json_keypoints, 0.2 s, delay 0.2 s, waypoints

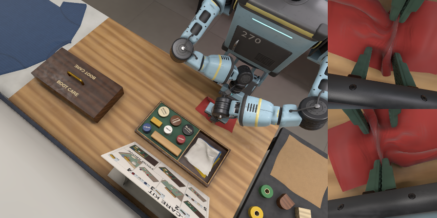R 343 14 17, 44 1 -90, 1 -100 0, 2. L 417 7 16, -23 0 -97, -2 100 0, 38. Base. Camera 924 -26 969, -37 -19 -91, -56 82 6
{"right": {"points": [289.7, 13.2, 124.2, 342.8, 25.4, 16.7, 343.1, 3.2, 16.6]}, "left": {"points": [445.5, 7.3, 132.2, 417.0, 35.9, 15.6, 417.9, -22.1, 15.6]}, "base": [0.0, 0.0, 0.000]}

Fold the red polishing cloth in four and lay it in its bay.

{"right": {"points": [290.5, 13.3, 120.9, 343.1, 24.3, 13.2, 343.4, 4.3, 13.1]}, "left": {"points": [443.9, 7.4, 128.4, 416.2, 31.8, 11.6, 417.0, -17.3, 11.5]}, "base": [0.0, 0.2, 0.000]}
